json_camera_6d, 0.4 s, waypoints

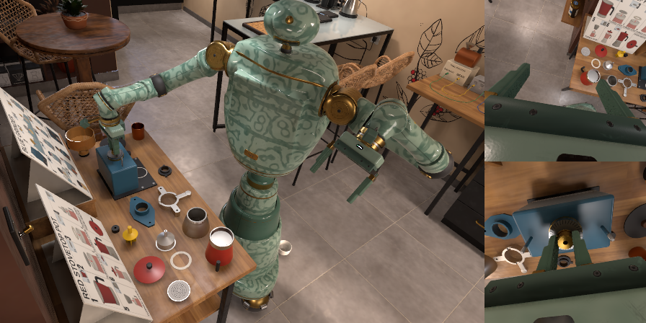R -482 -47 1273, -13 76 64, -64 -55 53, 24. L 224 53 838, -63 77 13, -63 -59 51, 110. Base. Camera 1005, 14 -76 -63
{"right": {"position": [-0.482, -0.047, 1.273], "rotation": [-0.756, 0.341, -0.559, -0.642, -0.555, 0.530], "gripper": 0.024}, "left": {"position": [0.224, 0.053, 0.838], "rotation": [-0.465, -0.237, -0.853, -0.626, -0.593, 0.507], "gripper": 0.110}, "base": [0.000, 0.000, 0.000]}

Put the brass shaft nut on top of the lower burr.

{"right": {"position": [-0.483, -0.047, 1.275], "rotation": [-0.969, -0.233, 0.082, 0.210, -0.601, 0.771], "gripper": 0.014}, "left": {"position": [0.224, 0.053, 0.838], "rotation": [-0.466, -0.237, -0.853, -0.627, -0.592, 0.507], "gripper": 0.110}, "base": [0.000, 0.000, 0.000]}
